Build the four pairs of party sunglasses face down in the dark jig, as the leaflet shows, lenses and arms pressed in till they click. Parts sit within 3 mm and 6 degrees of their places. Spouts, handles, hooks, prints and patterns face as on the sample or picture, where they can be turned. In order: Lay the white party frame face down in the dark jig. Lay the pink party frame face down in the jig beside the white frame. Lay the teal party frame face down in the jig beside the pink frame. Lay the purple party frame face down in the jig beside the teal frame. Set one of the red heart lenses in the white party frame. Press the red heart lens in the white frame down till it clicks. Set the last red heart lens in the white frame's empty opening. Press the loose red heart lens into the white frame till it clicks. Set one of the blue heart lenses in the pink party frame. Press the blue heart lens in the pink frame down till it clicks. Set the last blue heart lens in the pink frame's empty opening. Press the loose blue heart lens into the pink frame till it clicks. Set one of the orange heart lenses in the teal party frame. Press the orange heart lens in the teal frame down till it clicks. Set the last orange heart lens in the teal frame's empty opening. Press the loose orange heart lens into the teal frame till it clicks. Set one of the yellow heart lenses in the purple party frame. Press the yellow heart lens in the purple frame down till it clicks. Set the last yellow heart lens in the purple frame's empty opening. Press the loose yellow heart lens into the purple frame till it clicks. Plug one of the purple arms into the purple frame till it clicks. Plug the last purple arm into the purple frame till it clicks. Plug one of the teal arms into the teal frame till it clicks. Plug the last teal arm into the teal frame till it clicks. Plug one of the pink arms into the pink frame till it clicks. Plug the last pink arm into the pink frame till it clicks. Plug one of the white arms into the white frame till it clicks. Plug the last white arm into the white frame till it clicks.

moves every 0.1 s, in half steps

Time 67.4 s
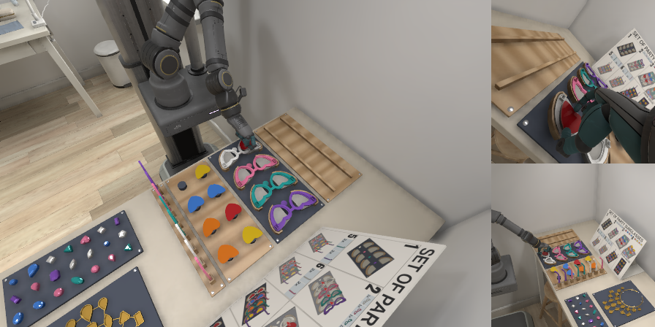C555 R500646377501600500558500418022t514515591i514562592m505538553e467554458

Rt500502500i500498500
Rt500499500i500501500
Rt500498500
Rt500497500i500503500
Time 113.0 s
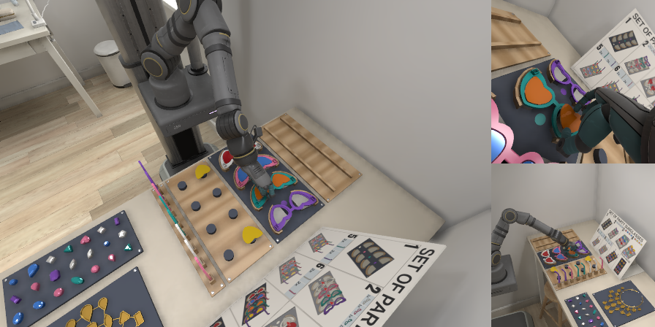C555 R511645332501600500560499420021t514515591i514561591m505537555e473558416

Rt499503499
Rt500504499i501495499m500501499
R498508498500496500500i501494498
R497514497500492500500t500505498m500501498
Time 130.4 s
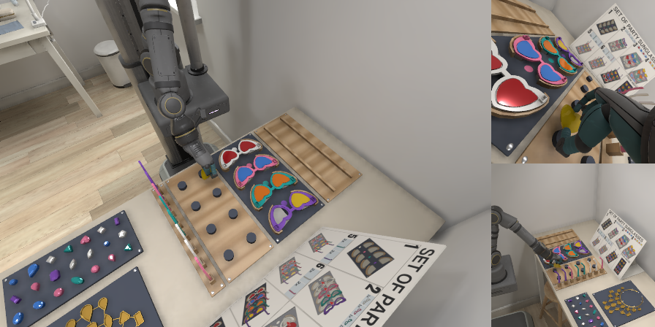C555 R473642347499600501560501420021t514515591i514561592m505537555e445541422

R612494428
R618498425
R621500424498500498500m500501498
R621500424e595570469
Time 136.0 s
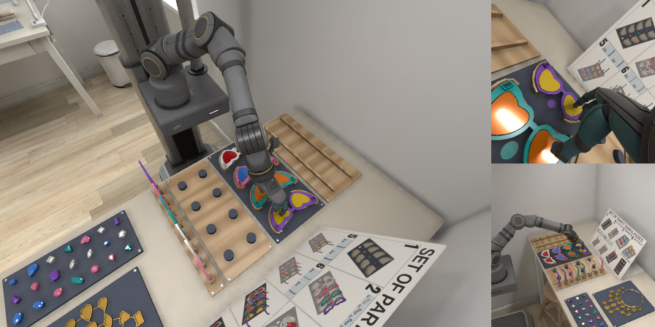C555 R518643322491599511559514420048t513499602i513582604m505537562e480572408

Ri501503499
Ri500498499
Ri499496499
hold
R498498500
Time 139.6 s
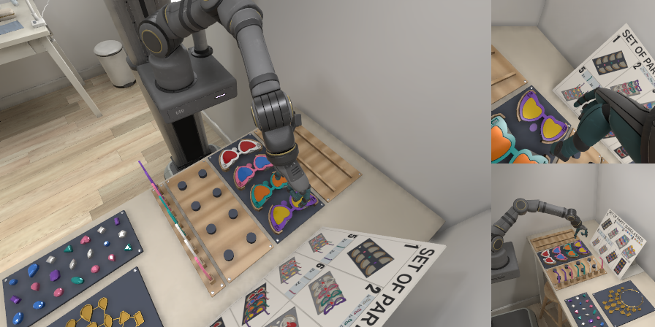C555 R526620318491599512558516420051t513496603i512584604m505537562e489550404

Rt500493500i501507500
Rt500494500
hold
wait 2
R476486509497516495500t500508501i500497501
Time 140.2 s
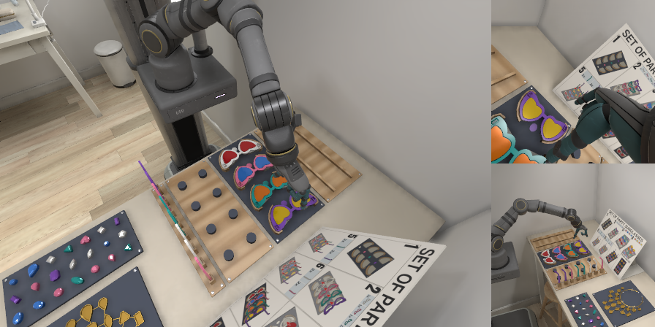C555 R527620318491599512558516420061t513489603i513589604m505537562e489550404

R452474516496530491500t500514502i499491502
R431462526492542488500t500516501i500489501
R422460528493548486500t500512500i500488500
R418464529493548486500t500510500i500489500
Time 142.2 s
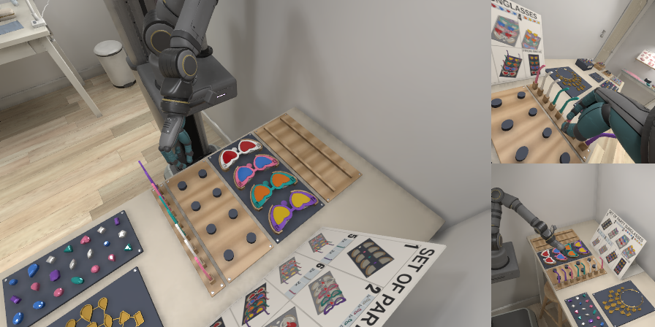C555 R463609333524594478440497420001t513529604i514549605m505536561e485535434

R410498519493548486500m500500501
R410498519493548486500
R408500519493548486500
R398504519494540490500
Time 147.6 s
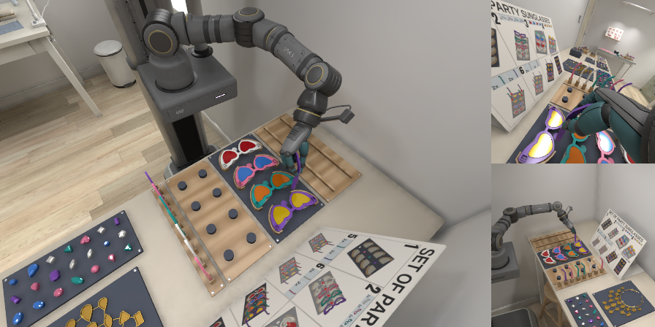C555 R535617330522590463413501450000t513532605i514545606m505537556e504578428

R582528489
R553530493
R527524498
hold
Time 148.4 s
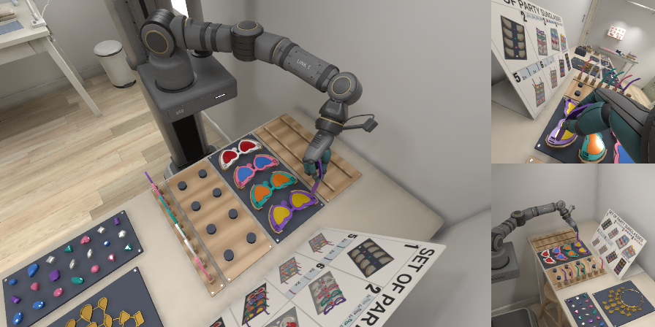C555 R547622329522590463414501450000t513532605i514545606m505537556e502581417

R509504479
R507508479
R503510486
R501512494
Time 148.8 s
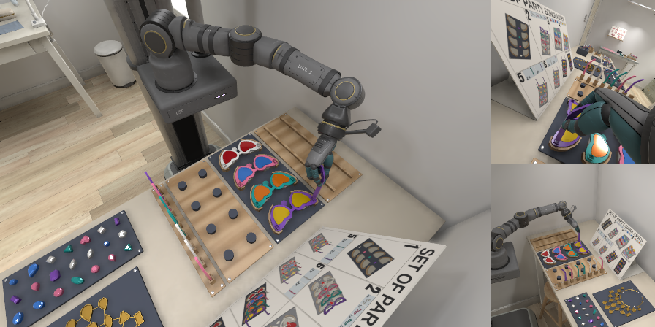C555 R548623326522591464414501449000t513532605i514545606m505537556e501581412

R500514498
R500512498
R498510500
R498506500
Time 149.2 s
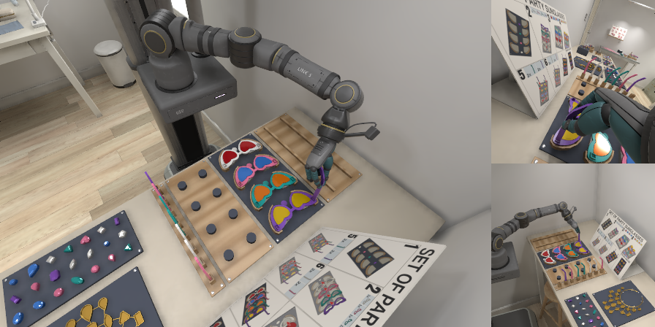C555 R548625326522591464414501449000t513532605i514545605m505537556e501582411

hold
hold
hold
R498504498500498500500t501513495i502488496
R498508498500496500500t503521491i504481492m500501499
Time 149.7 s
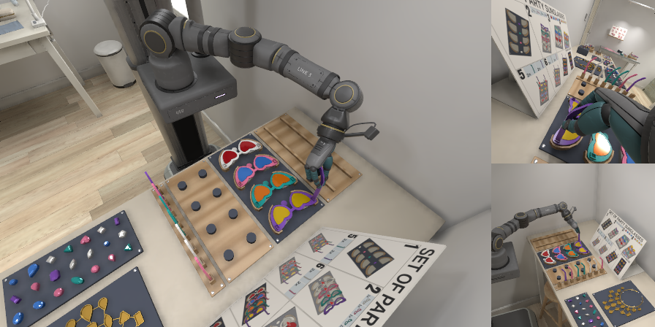C555 R548625326522591464414501449000t513533605i514545606m505537556e501582411

R498514498500492500500t503523489i505477489m500501498
R498522500500492500500t503523489i505476488
R498528500502492500500m500500498
R498530500
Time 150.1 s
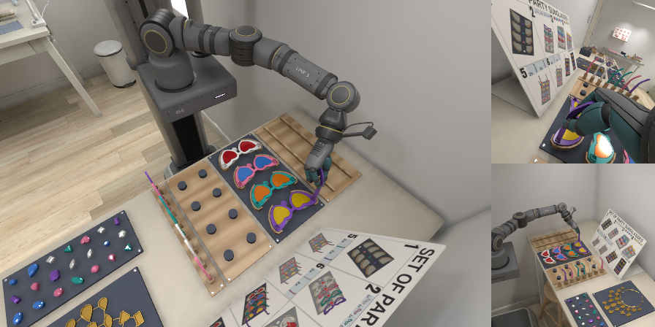C555 R548626326524590464416501445000t514534604i514544606m505538554e501583414

R498530498
hold
hold
hold
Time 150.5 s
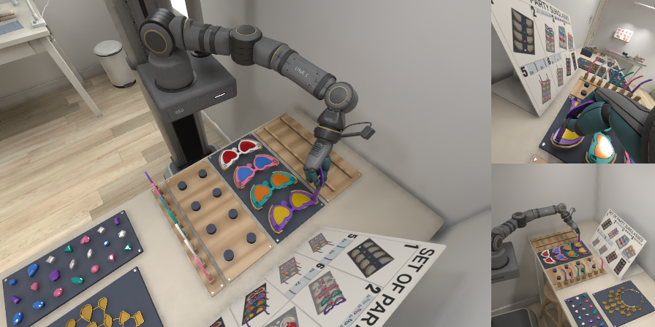C555 R548627327525590465417501444000t515534604i514544606m505537553e502583415

hold
hold
R501514496502504500500
R501504496502508500500t500517493i503481492
R501504496502508500500t500506498i501493498
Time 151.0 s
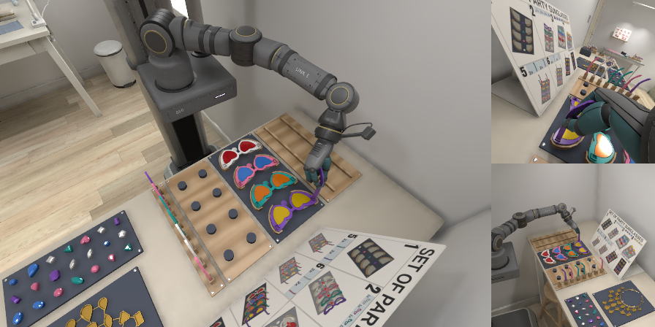C555 R548627326524590464416501446000t515534604i514545606m505537553e501583414

Rt500499500i499500500
R498506498t500499500i499501500
R498506498502502500500t501499500i500502500
Rt501498500i500502500
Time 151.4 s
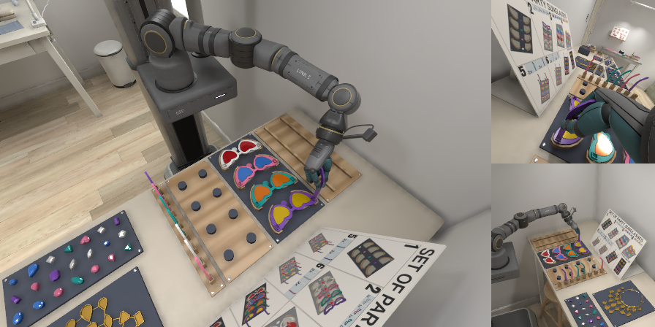C555 R548627326523591464415501448000t515531605i514545606m505537553e501583412

Rt500495500i499508499m500500501
Rt498492500i498513499m500499505
Ri499510498m500499506
Rt498498500i499504500m500499506
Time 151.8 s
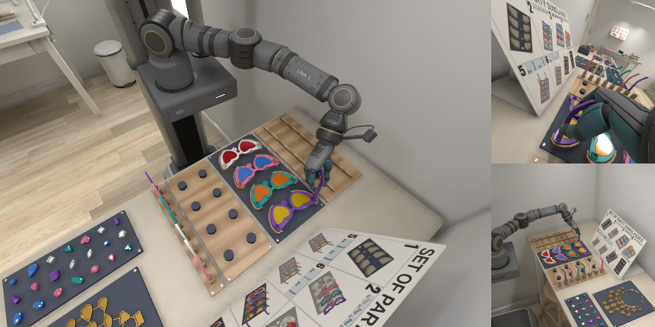C555 R548628326523591465415501448009t514524605i513555605m505536557e501583412

R498496502i500499500m500501503
R492484507500502498500m500501503
R489468514m500500502
R484446519m500500502
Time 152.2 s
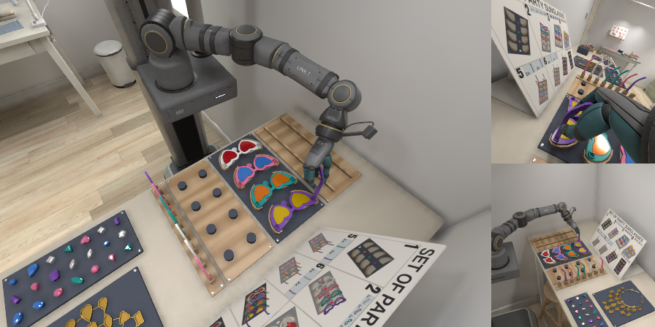C555 R547625327523591465414502448008t513525605i513554605m505537561e501582414

R483428521e511476545
R480404518
R470392514
R439408509500502500500
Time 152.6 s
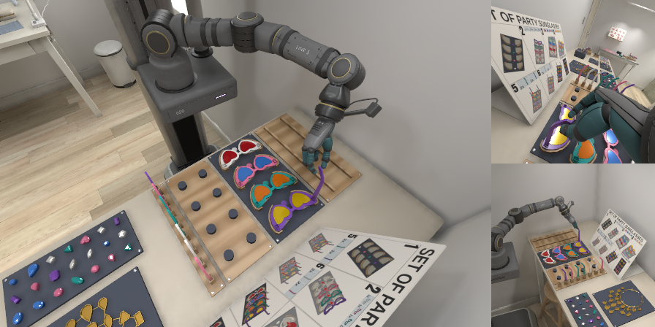C555 R544610330523591465414502448008t513525605i513554605m506537562e503576421

R400440507
R370472505e505482583
R356492504e502488578
R350502502e498490565
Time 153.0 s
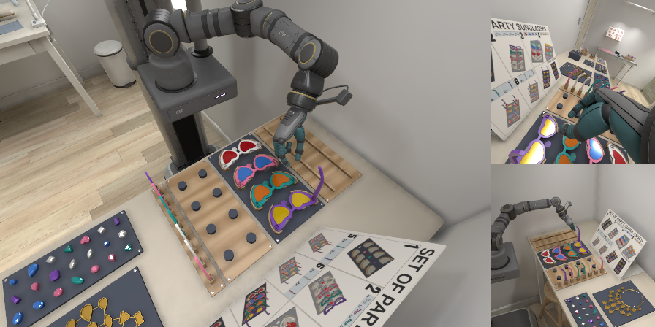C555 R528605331523591465414502449008t513525605i513554605m506537562e503572433

R349504500498502502500e494484554
R349506500
R349506500
R351506501
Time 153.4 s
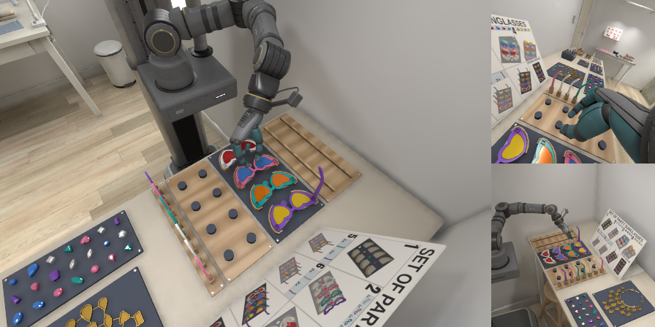C555 R501606331523590464414502449008t513525605i513554605m506537562e502568440

R351506501
R351506501
R351508501
R351508501498502502500e483446476
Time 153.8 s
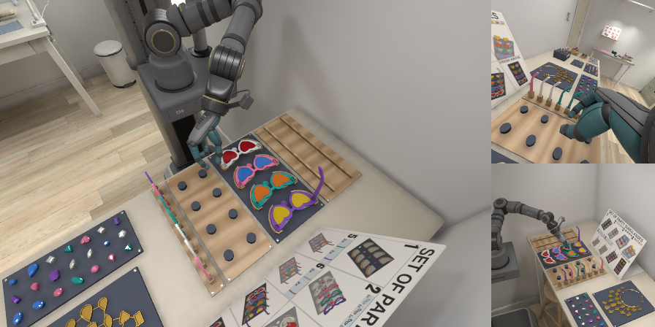C555 R481607330523590464414501449008t513525605i513554605m506537562e500560441

R351506501e479438467
R351506501e469428454
R352506501e455414443
R352514501e437404431
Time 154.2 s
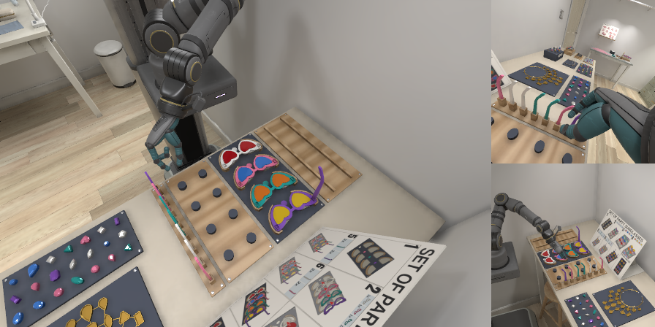C555 R457608330523590463414501450008t513525605i513554605m506537562e495549434

R361526499
R399556495
R441586491
R480596488
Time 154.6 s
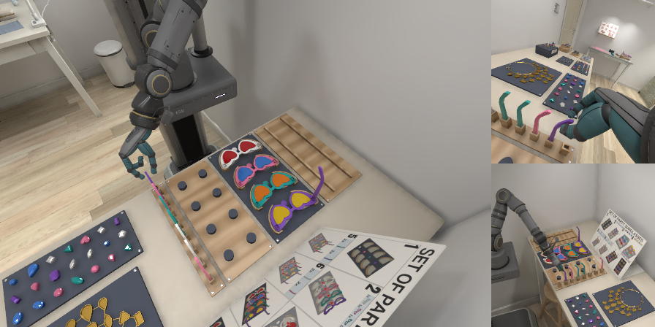C555 R439618329522590463413501450008t513525605i513554605m506537562e481533421

R504586482
R515562479
R517544479
R514528485
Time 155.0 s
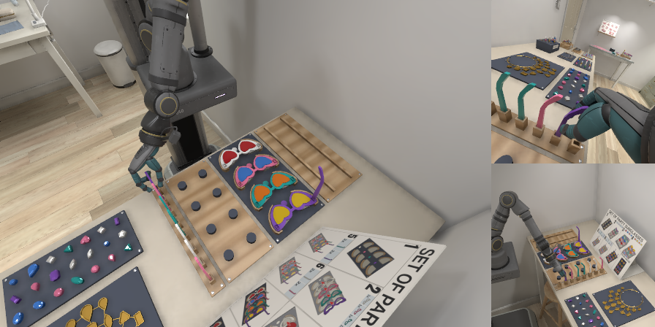C555 R440628326522590462413500450008t513525605i513554605m506537562e467527408

R508516491
hold
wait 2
Rt500501500
Rt500505500i501496500
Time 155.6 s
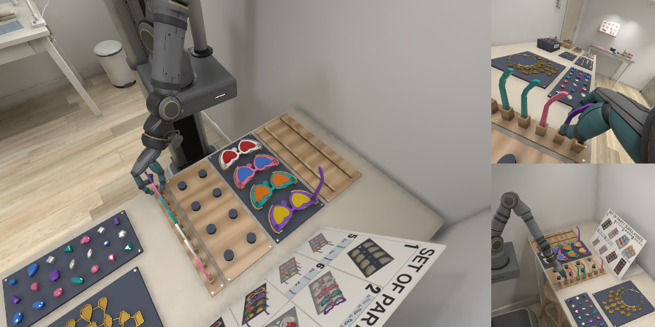C555 R441629326522590462413500450008t513525605i513554605m506537562e467528406

hold
Rt500505500i501496500
Rt500505500i500496500
Rt500505500i500496500
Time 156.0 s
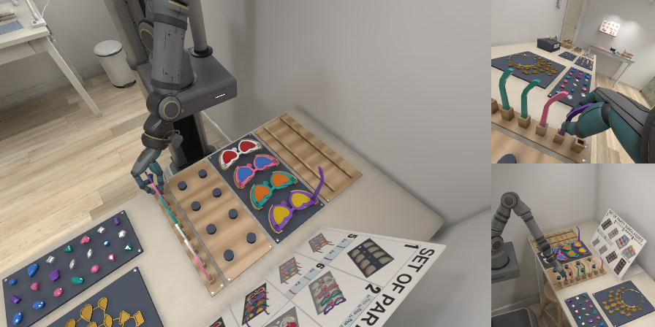C555 R441629326522590462413500450000t513531605i514549605m505537562e467528406

Rt500505500i500496500
Rt500505500i501495500
Rt500503499i500497499
Rt500507497i501494497m500500498
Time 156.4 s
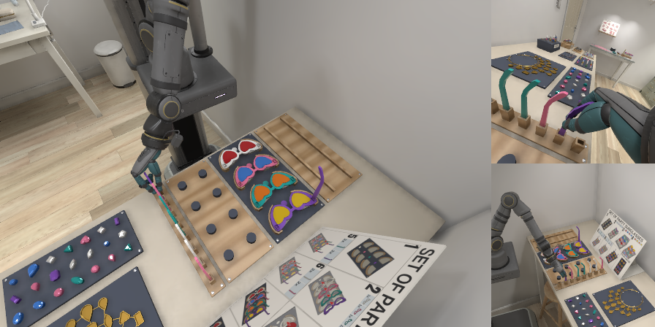C555 R441629326522590462413500450000t513533605i514547606m505537562e467528406

Rm500500497
R498490500t500509497i501492498
R498476500m500500497
R498456502502500500500t501508498
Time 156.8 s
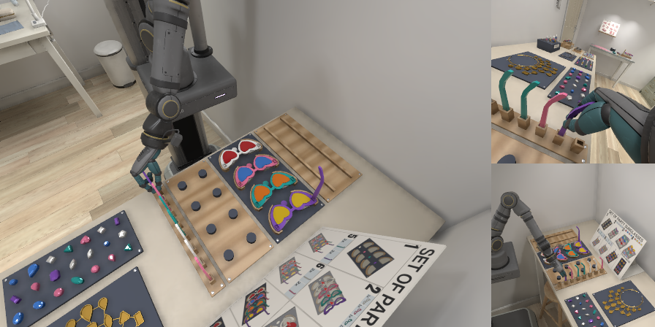C555 R441628326522590462413500450000t512534605i513547606m506537559e468528407

R502434502e612552571
R512414501m500500497e623568584
R547418512e616580599
R583440522e605594609
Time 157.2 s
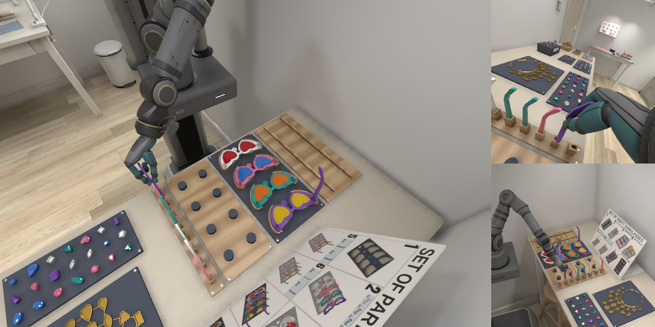C555 R442619327522590464414501450000t513534605i513547606m506537556e485536419

R616468511e592606596
R635486490e574610567
R642500469e558606537
R642506457e542596513
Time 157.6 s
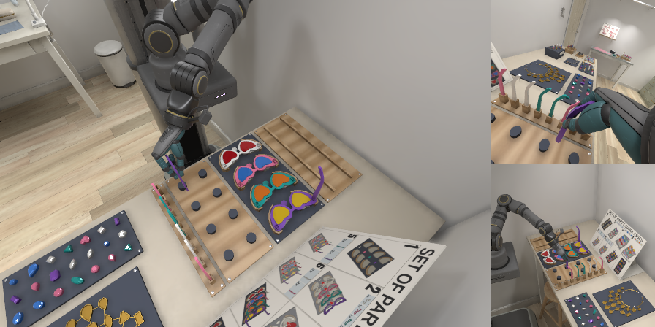C555 R459614328522590463413501450000t513534605i513547606m506537555e498553431

R643510453
R644510451
R644508449
R644508449
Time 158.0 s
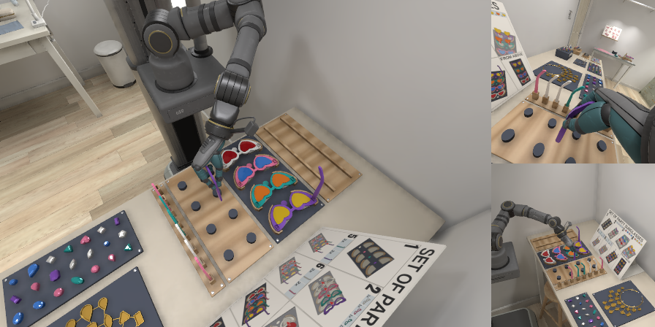C555 R486615320521590463413500450000t513534605i513547606m506537555e502566430

R642508449
R640512450
R629518454
R611526460
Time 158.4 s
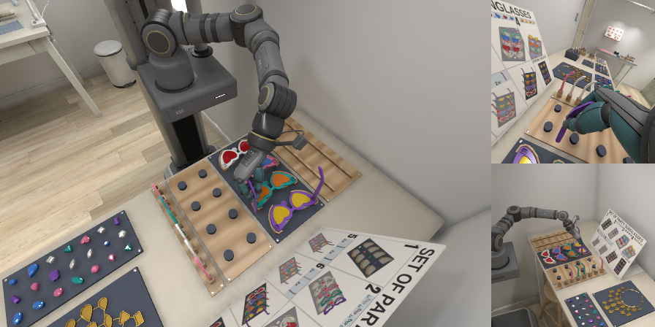C555 R508617312521591463413500450000t513534605i513547606m506537555e503574421

R580530472500500498500
R549532482
R523524491
R509514496
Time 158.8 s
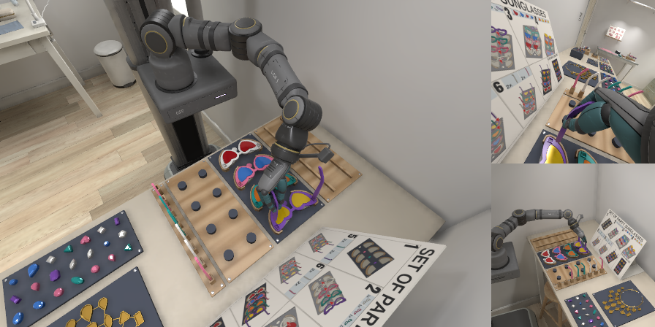C555 R518622309521591463413501451000t513534605i513547606m506537555e501578414

hold
hold
hold
R506500489497498505500
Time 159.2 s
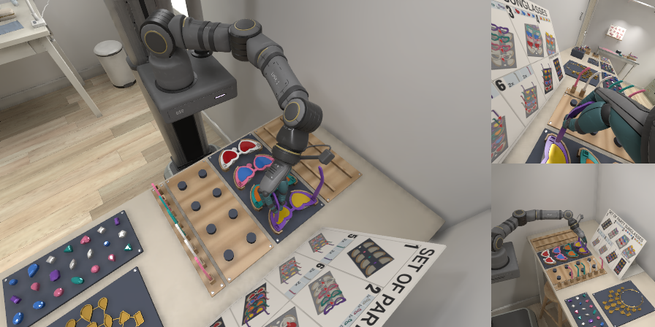C555 R519622309522590463413501450000t513534605i513547606m506537555e501578414

R512502482494498509500
R512506482494498509500
R506508489
R501512494
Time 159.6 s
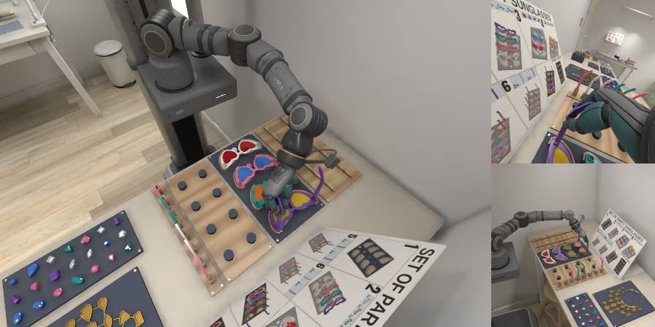C555 R521623306518590461414496450000t513534605i513547606m506537555e501581411

R500514498
R500514498
R500510500
R498506500
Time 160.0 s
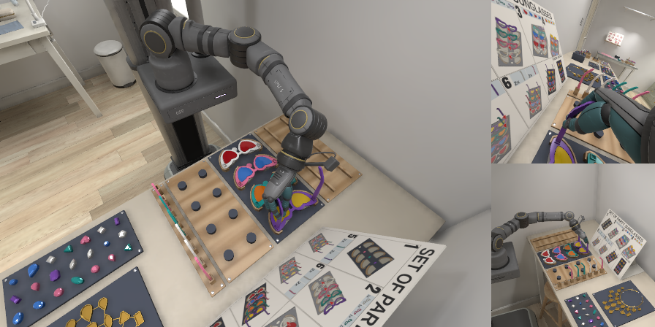C555 R521625306518590461414495450000t513534605i513547606m506537555e500582411

hold
hold
hold
R498504498502498500500t501513495i502487494
R498508498500496500500t502521491i504479490
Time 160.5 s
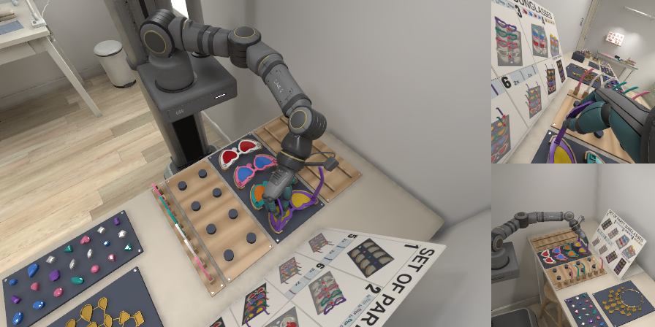C555 R521626306518590461414495449000t513534605i514546606m506537555e501582411

R498514498500494500500t503524489i505477488m500501499e500514508
R498520500500492500500m500501498
R498526500502492500500
R498530500
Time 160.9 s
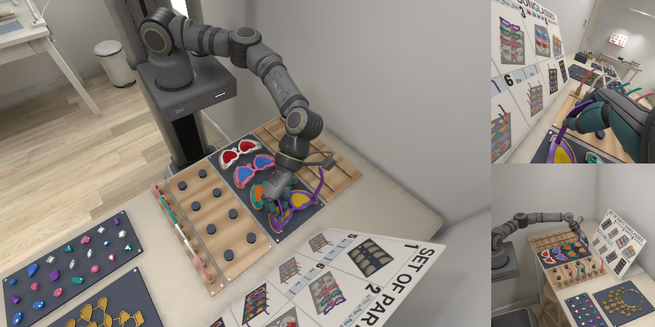C555 R521626306520590461416495446000t514535605i514546605m506538553e501583412

R498530498
hold
hold
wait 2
R500514498504504501500
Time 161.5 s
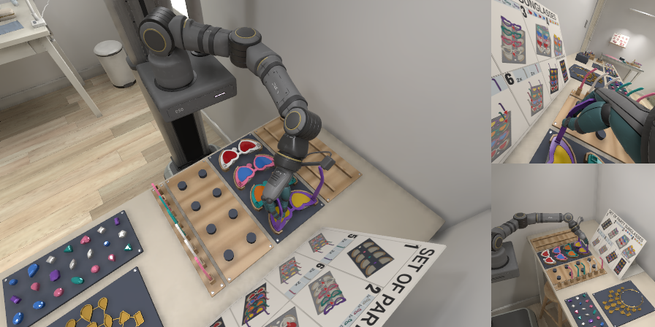C555 R521627306520590461417495445000t515535605i514546605m506538553e501583413

R500504498504510501500t500518492i503483492
R501502496t500506498i501494498
Rt500499500i499500500
Rt500499500i499501500
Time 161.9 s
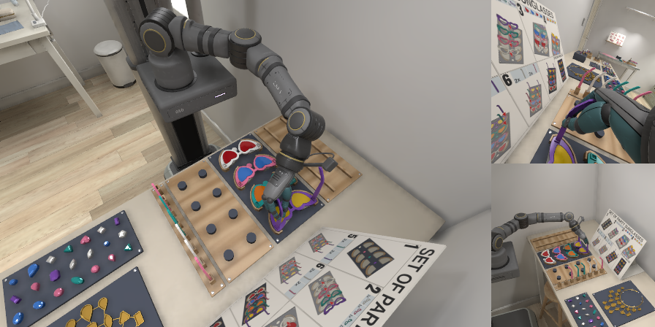C555 R521627306519590461414495449000t515534605i514547606m506538553e501583411

Rt500498500i499502500
R498504500500500500500t500498500
Rt500494499i499505499m500500501
Rt499491499i499507499m500501503
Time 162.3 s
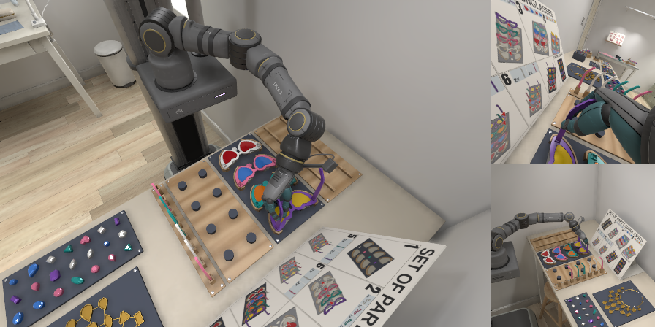C555 R521627306518590461414496449000t515531605i513549605m506538553e500583411

Rt499493500i500505500m500500504
Rt499497500m500499506
R500498500m500498504
R495488505500502500500m500499502
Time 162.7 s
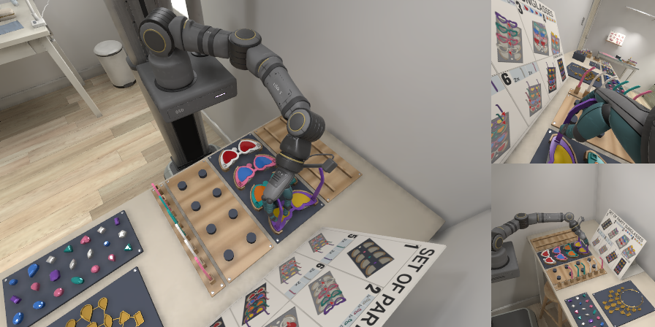C555 R521627306518590461414496449009t514525605i513554605m506537558e501583411

R489472512t499500500m500500502
R486448519
R483428521500502500500
R479406520m500500502
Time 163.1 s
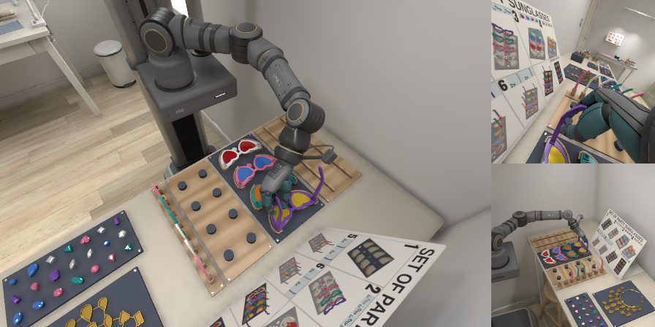C555 R519621309518590461414496449008t513525605i513554605m506537561e502580415

R472394514500502498500
R442412512e501452531
R406442510e502460537
R377474508500500498500e501464535
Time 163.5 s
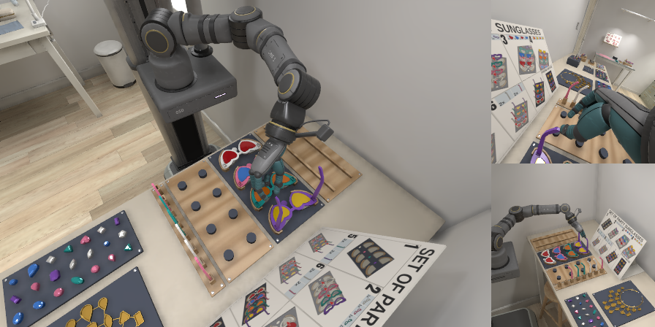C555 R512607311519590461414496450008t513525605i513554605m506537562e502572419

R363492507e499466533
R357504508502500498500e495462522
R357508508502500498500e492458510
R357508508e488452499
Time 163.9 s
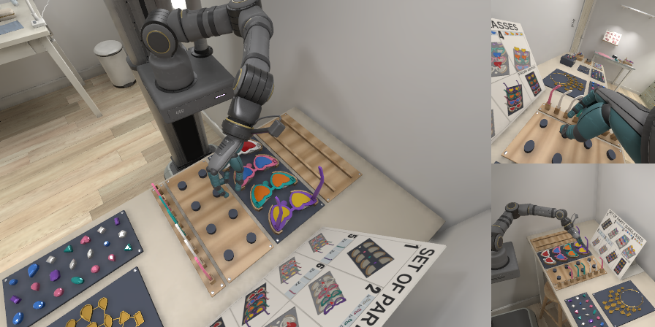C555 R490606312520590462414498450008t513525605i513554605m506537562e502565424

R358508506500500498500e482446490
R358508506500500498500e476440480
R358512506e469436471
R359520507500502498500e462436459
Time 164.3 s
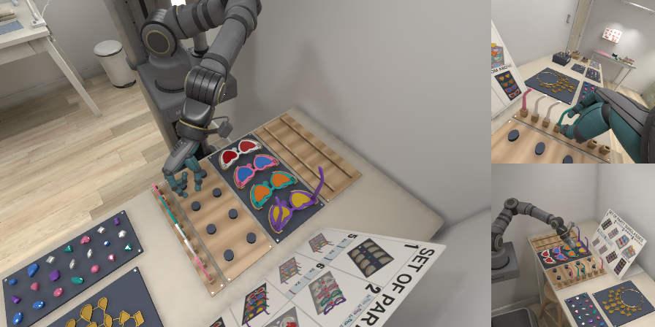C555 R468607313522590462414499449008t513525605i513554605m506537562e498556421

R372538505e457440452
R413568498e466464448
R455594490e479494446
R491598484e492518451
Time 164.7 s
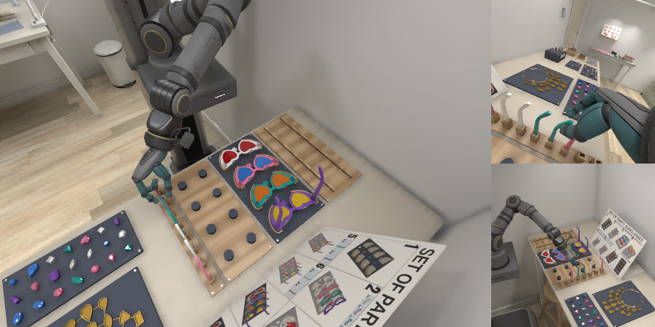C555 R452616312522590462414500450008t513525605i513554605m506537562e493549413

R506586481e501530459
R512562482e502530470
R510544484e503524478
R506524489e501514486
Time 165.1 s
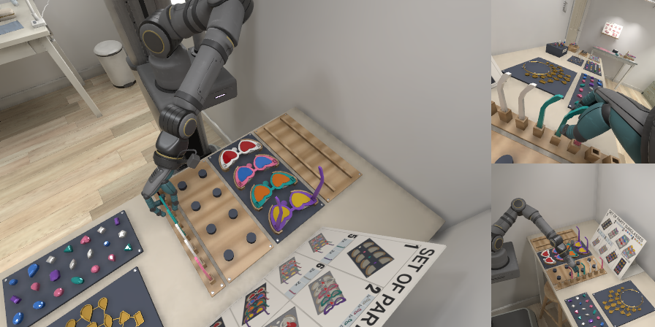C555 R453628310522590462413500450008t513525605i513554605m506537562e493553408

Re501508494
R500504498
hold
hold
Rt500503500i500497500
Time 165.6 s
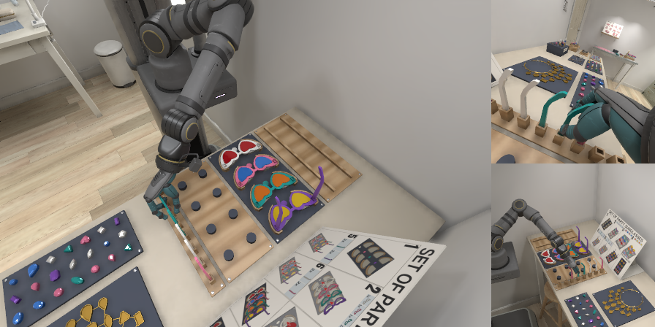C555 R454629309522590462413500450008t513525605i513554605m506537562e493554407

Rt500505500i500495500
Rt500505500i500495500
Rt500505500i500494500
Rt500505500i501494500
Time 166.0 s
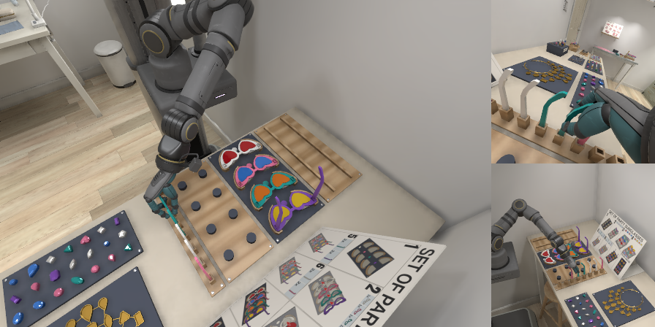C555 R454629309522590462413500450000t513530605i513548606m506537562e493554407

Rt500505500i501494500
R500498500t500505500i501495499
R500484500t500503498
R500468500t500506497i501493497m500500497
